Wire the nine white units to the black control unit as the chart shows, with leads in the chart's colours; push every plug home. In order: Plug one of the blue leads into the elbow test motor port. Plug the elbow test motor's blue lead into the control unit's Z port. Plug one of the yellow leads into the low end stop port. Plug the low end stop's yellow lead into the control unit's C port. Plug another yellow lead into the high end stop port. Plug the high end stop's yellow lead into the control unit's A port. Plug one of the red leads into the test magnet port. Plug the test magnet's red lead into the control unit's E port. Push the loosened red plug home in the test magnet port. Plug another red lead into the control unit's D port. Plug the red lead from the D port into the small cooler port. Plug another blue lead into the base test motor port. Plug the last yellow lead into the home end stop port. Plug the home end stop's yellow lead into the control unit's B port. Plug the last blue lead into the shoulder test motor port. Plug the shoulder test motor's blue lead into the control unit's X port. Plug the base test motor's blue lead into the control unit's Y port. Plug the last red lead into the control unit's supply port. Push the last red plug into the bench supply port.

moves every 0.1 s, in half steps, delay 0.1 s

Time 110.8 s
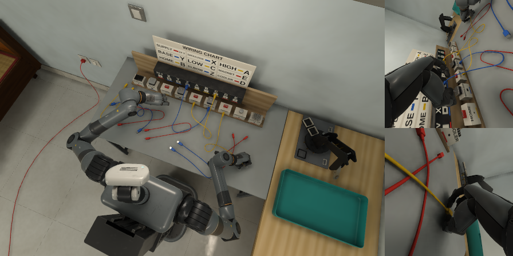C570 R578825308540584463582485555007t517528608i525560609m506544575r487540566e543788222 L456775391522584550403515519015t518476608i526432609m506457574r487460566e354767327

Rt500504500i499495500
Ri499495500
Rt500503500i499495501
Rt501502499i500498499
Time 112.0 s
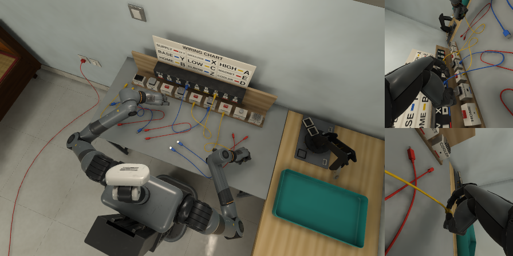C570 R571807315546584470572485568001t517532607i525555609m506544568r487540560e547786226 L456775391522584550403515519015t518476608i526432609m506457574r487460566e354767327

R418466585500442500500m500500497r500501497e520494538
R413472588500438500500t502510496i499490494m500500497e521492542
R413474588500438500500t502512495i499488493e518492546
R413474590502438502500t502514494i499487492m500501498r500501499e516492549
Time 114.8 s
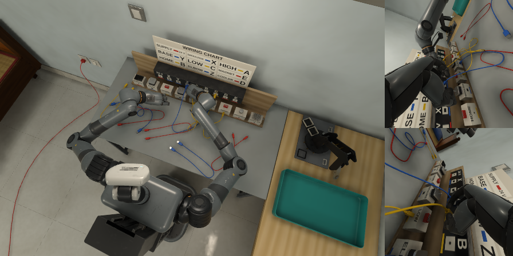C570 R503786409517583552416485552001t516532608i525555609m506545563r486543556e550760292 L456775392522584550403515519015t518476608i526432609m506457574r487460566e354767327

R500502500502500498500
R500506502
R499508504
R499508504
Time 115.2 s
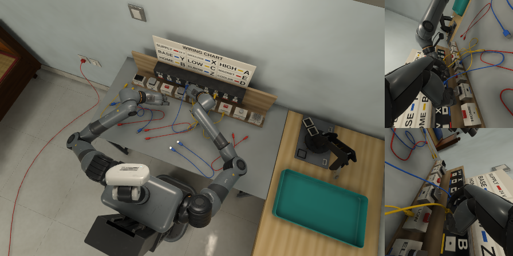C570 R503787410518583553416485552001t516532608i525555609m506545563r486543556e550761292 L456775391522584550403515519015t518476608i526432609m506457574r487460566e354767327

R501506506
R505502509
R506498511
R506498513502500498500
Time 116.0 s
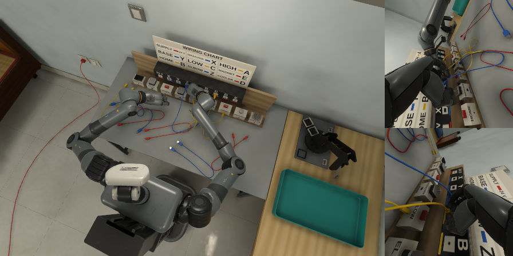C570 R504788413522576561415484550001t517532608i525555609m506545563r486543556e548763292 L456775391522584550403515519015t518476608i526432609m506457574r487460566e354767327

R502500500519500495500t502511496i499489493
R502498500513500496500t502509497i499491494
Ri499490494
Rt503512495i499489492
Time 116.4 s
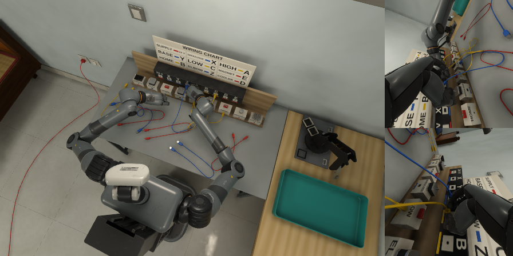C570 R505787413524570568415482549001t517532608i525555609m506545563r486543556e548767289 L456775391522584550403515519015t518476608i526432609m506457574r487460566e354767327

Rt503514494i499487491
Rt503515493i499486490
Rt503518491i499484490
R503500505t504519490i499484489
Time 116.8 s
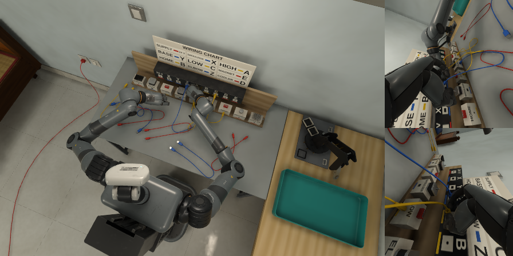C570 R505787413524569568415482549001t517532608i525555609m506545563r486543556e548767289 L456775391522584550403515519015t518476608i526432609m506457574r487460566e354767327

R505500507
R508500514t504519490
R511500516
R511500516
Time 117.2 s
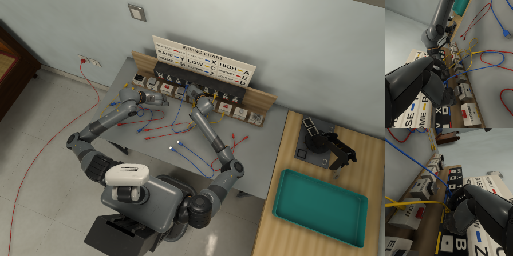C570 R505787415524570568415482549001t517533608i525555609m506545563r486543556e548766290 L456774391522584550403515519015t518476608i526432609m506457574r487460566e354767327

R513502517
hold
hold
hold
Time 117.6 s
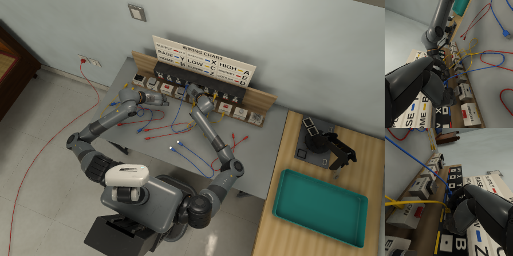C570 R505787416524569568415482549001t517532608i525555609m506545563r486543556e547765291 L456774391522584550403515519015t518476608i526432609m506457574r487460566e354767327

R508502503t502514493i499487492
R506502499t501505498i500495498
R504502499t500499500i500501500
R502500498i500500499
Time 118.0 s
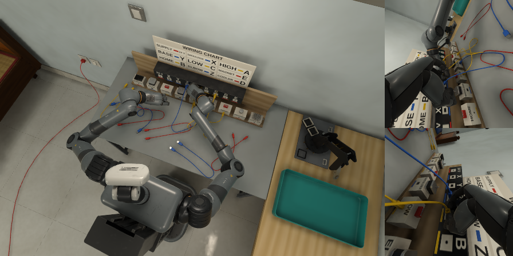C570 R506787416524569568415482549001t517532608i525555609m506545563r486543556e548766290 L456775392522584550403515519015t518476608i526432609m506457574r487460566e354767327

R501492496t500499500i500501500
R499478492t500498500i500501500
R495454481t500495500i500505500
R493436468t500491500i501513499m500499505r500498504
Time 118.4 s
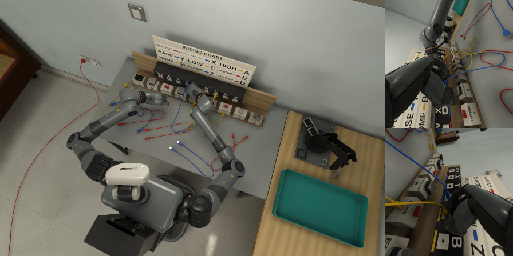C570 R505782414524569568415482549005t516529608i525558609m506545563r486543556e549765289 L456775392522584549403515519015t518476608i526432609m506457574r487460566e354767327

R506434456498504500500t500492501m500498507r500497506
R525446448498508502500t501497500i501507500m500499508r500498507
R551478438495512503500m500500506r500499506
R575510432493518503500m500501504r500500504
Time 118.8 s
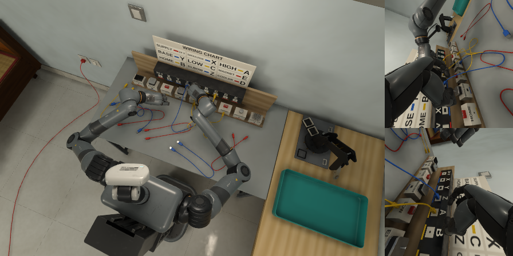C570 R511772402527570565418482554016t517523608i526569609m506543572r487540564e556763282 L456775392522584550403515519015t518476608i526432609m506457574r487460566e354767327

R587534430493520505500r500500503
R591544433493520505500m500500501
R591550433493520505500m500500501
R591550435493520503500
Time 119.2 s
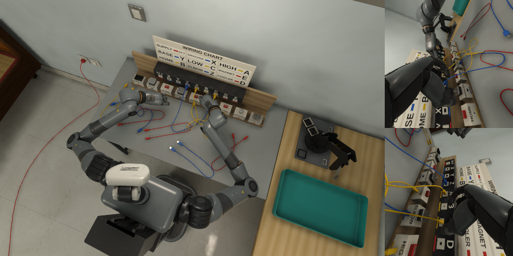C570 R530780388534574558427482566016t517523608i526570609m506544574r487540567e564767264 L456775391522584550403515519015t518476608i526432609m506457574r487460566e354767327

R593548435493520503500
R593548435493520505500
R591548435493520505500
R591548435493520505500
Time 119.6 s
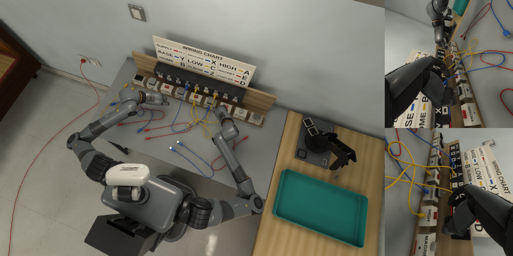C570 R550790373539578549438483577016t517523608i526569609m506544575r487540567e567766246 L456775391522584550403515519015t518476608i526432609m506457574r487460566e354767327

R591548435495522505500
R591548435495522505500
R591548435495520505500
R588548436495518505500
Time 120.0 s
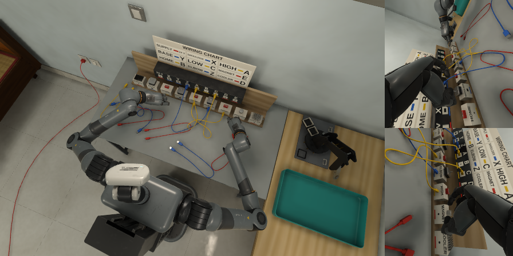C570 R567799361542581541450483585016t517523608i526569609m506544575r487540567e567765234 L456775391522584550403515519015t518476608i526432609m506457574r487460566e354767327

R576558446495516505500
R556566459497514504500
R532564477
R512554490
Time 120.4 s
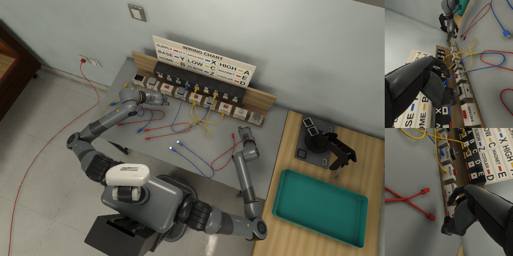C570 R583814350543583534460484590016t517523608i526569609m506544575r487540567e565765225 L456775391522584550403515519015t518476608i526432609m506457574r487460566e354767327

R502530498
R500510500
hold
hold
R500504500
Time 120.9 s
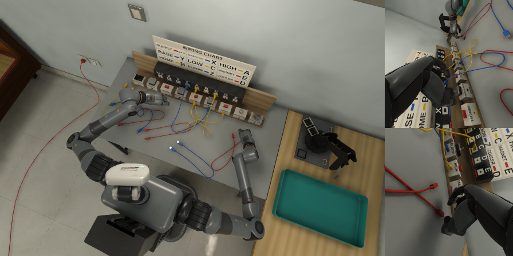C570 R583818350544583534460484590016t517523608i526569609m506544575r487540567e564767225 L456775391522584550403515519015t518476608i526432609m506457574r487460566e354767327

R500512500498500500500t500503500i500497500
R500524500t500505500i500495500
R500530500498498500500i500495500
R502526500i500495500
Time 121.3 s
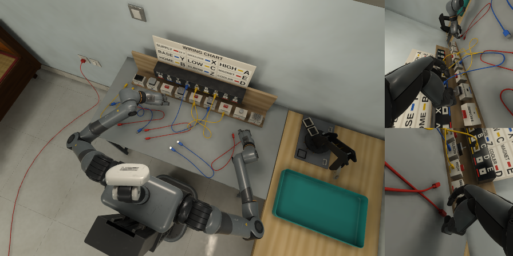C570 R583822350544584533460485590011t517527608i526566609m506544575r487540567e563768226 L456775392522584550403515519015t518476608i526432609m506457574r487460566e354767327

R502516500i500495500
R500510500t500501500i500495500
Rt500502500i500495500
Rt500503500i500495500
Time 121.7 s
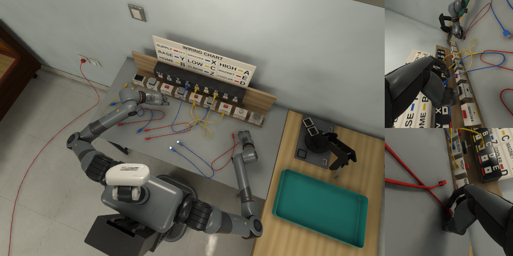C570 R583825350544584533459485590006t517529608i525560609m506544575r487540567e563769226 L456775391522584550403515519015t518476608i526432609m506457574r487460566e354767327

R500500500t500504500i500495500
Rt500504500i500495500
Rt500502499i500497499
Rt501508495i499492494m500500498r500500498
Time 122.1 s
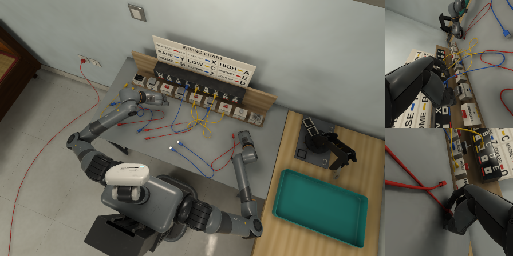C570 R583824350543584533459485590001t517532608i525556610m506544575r487540567e563769226 L456775392522584550403515519015t518476608i526432609m506457574r487460566e354767327

Rt502514492i499487490m500500497r500500497
R500498500t502511494i499490493m500500497
R500484500t502507497i500494496m500500497r500500497
R500466500500498500500m500500497r500500497
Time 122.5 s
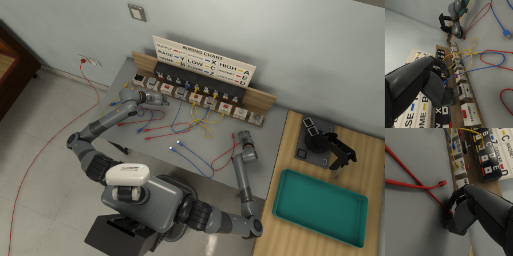C570 R583824350543584533459485590001t517532607i525555609m506544572r487541564e563769226 L456775392522584550403515519015t518476608i526432609m506457574r487460566e354767327

R495440505500494502500m500500497r500500497
R488422512500486500500m500500497r500500497e532442504
R469430529500470500500i499493496m500500497
R450448542500454502500m500500497r500501497
